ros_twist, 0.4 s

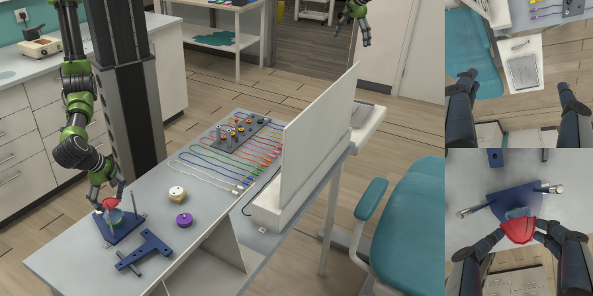R 505 -324 103, 0 0 -100, 21 -98 0, 47, tips 0 -32 145, 12 34 146, -12 30 146. L 472 758 394, -1 0 -100, -99 -10 1, 126, tips 0 75 145, 12 -74 147, -12 -74 147. Base. Camera 1492 -518 909, -71 44 -55, 55 83 -3

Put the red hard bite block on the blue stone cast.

right_twist: {linear: {x: 0.000, y: -0.001, z: -0.023}, angular: {x: 0.00, y: 0.02, z: 0.02}}
right_gripper: {position: 0.033}
right_thumb: {thumb_x: 0.000, thumb_y: 0.000, thumb_z: 0.000}
right_index: {index_x: 0.000, index_y: 0.000, index_z: 0.000}
right_middle: {middle_x: 0.000, middle_y: 0.000, middle_z: 0.000}
left_twist: {linear: {x: 0.001, y: 0.000, z: -0.001}, angular: {x: 0.00, y: 0.00, z: 0.00}}
left_gripper: {position: 0.126}
left_thumb: {thumb_x: 0.000, thumb_y: 0.000, thumb_z: 0.000}
left_index: {index_x: 0.000, index_y: 0.000, index_z: 0.000}
left_middle: {middle_x: 0.000, middle_y: 0.000, middle_z: 0.000}
cmd_vel: {linear: {x: 0.000, y: 0.000}, angular: {z: 0.000}}
